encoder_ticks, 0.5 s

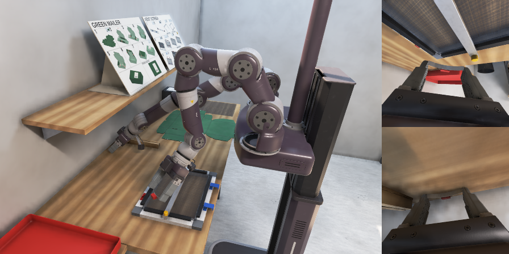R joints -18 87 22 16 -45 21 61, 726 -34 20, 67 -5 -74, 8 100 1, 71. L joints -3 30 47 115 43 -50 12, 377 290 84, 44 50 -75, -75 66 1, 71. Torso joints 822. Base. Camera 110 945 681, 21 -87 -44, -97 -26 4
1844,3033,2298,2230,1531,2287,2738,71,2013,2391,2586,3357,2539,1477,2188,71,822,0,0,2048

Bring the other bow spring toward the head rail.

1840,2881,2451,2244,1497,2280,2778,61,2013,2391,2586,3357,2539,1477,2189,61,822,0,0,2048
